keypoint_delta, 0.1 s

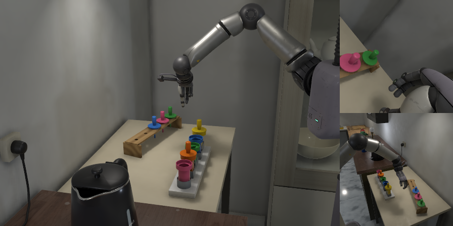R 48 483 1439, 0 100 0, 22 0 97, 28, tips 12 19 105, 20 60 106, 5 60 105, -8 34 55. Base. Camera 658, -1 34 94, 100 2 0

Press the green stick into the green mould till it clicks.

R472516568503499506499499498t500500500i500500500m500499500r500500500 B500500500
